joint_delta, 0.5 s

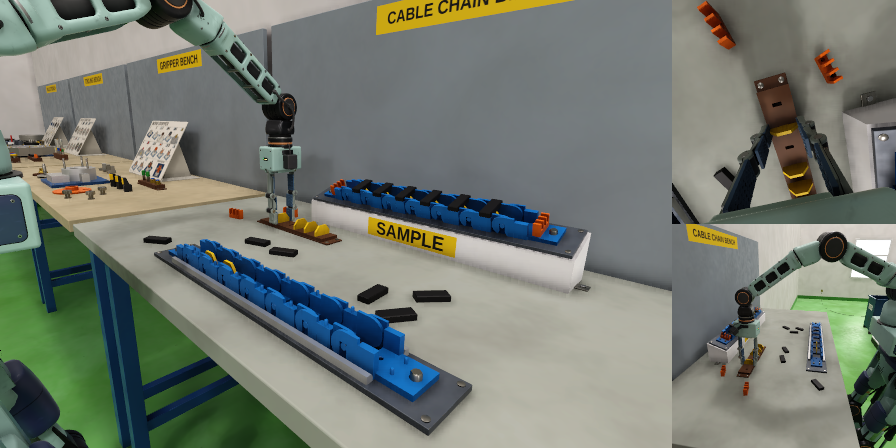R joints -18 62 -9 65 10 54 -82, 652 142 34, 1 0 -100, 100 0 1, 45. Torso joints 426. Base. Camera 39 -666 282, 69 68 -26, 70 -71 2

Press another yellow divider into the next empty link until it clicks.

R501447493547501506519490 B500500500
